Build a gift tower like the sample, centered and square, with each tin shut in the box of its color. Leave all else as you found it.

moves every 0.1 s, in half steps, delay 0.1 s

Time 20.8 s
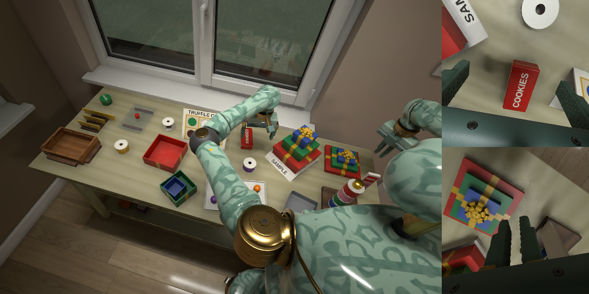C552 R663672382499600500547500412013e708631326 L549685411499600500400499506101e497637361

L469554557
L468560564503498500500
L467558563
L472544548
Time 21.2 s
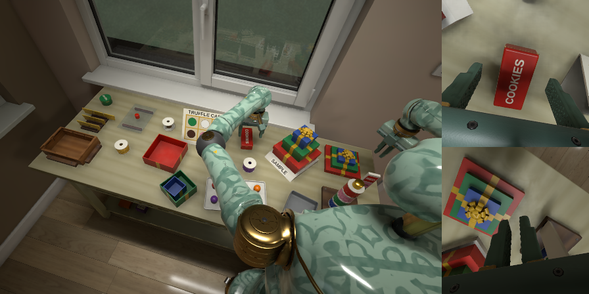C552 R663672382499600500547500412013e708631326 L544695422500600499400500505081e502643363

L481530534
L492514517
L497504506
hold
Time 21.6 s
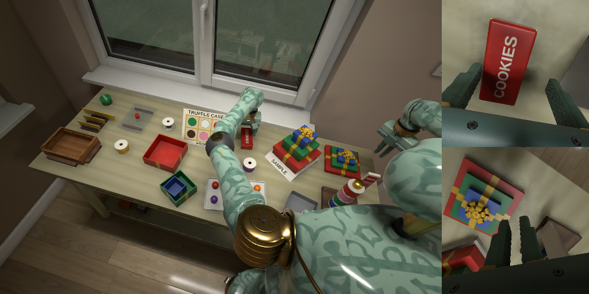C552 R663672382499600500547500412013e708631326 L540702429500600499400500505081e509645364

hold
hold
L511500497
L523504494499502499500
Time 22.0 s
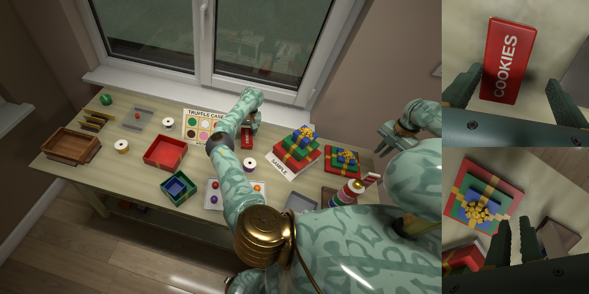C552 R663672382499600500547500412013e708631326 L540702429500600500400500505081e508645364

L521518496
L511532497
L504536499
L501530499
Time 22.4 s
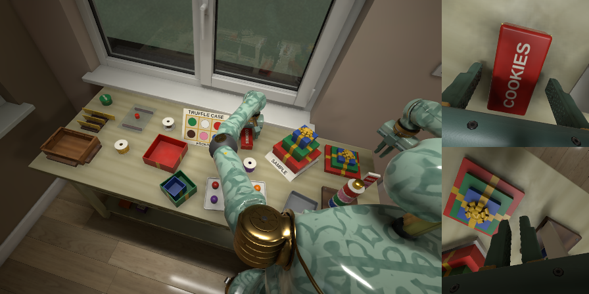C552 R663672382499600500547500412013e708631326 L544707429500600499400500506081e511647364

L501518499
hold
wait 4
L499496499
hold
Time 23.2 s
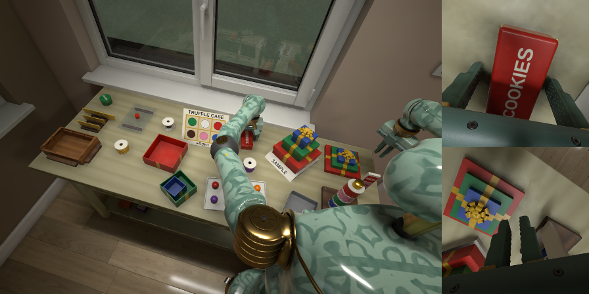C552 R663672382499600500547500412013e708631326 L544711429500600499400500506081e512649364

hold
hold
L501500499500500500469
hold
hold
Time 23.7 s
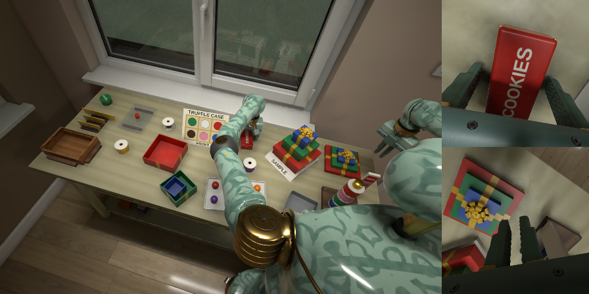C552 R663672382499600500547500412013e708631326 L544710429500600499400500506081e512649364

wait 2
L500498500500500500496
L500486500
L500466500
L497434494
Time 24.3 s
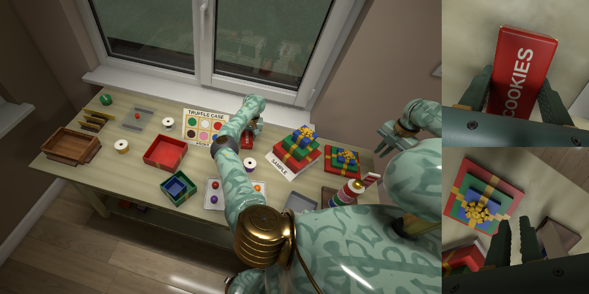C552 R663672382499600500547500412013e708631326 L544710429500600499400500506054e512649364

L494404486
L481396465500498500500
L467406434
L452436406497496500500
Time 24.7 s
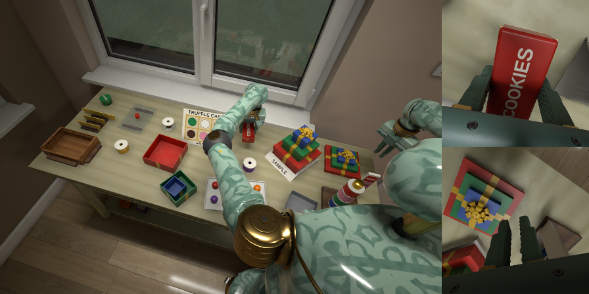C552 R663672382499600500547500412013e708631326 L543693426500600500400500505054e504642363

L442468387
L439494379494496500500
L436506376494496500500
L431510382496492499500
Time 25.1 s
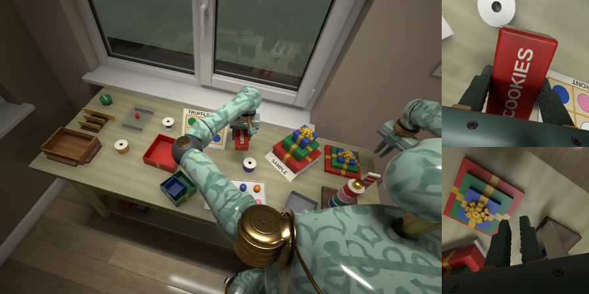C552 R663672382499600500547500412013e708631326 L531684405500600501400500503054e481638352

L420510391497484500500
L404510415497470500500
L386512450497452500500
L374514489499438501500
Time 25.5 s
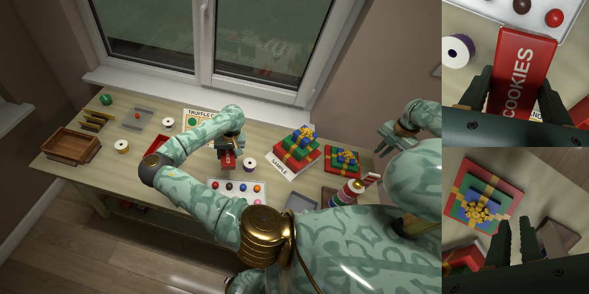C552 R663672382499600500547500412013e708631326 L515687384500600500400500491054e463635333

L372512523500430503500
L375510545500426503500
L378508554501424501500
L379508555503426503500
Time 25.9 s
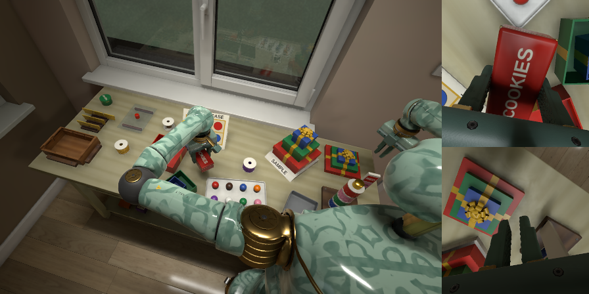C552 R663672382499600500547500412013e708631326 L489690387500600499416500446054e457632322

L380508556501428504500
L400506548501438504500
L424504535503454503500
L455502520503472503500
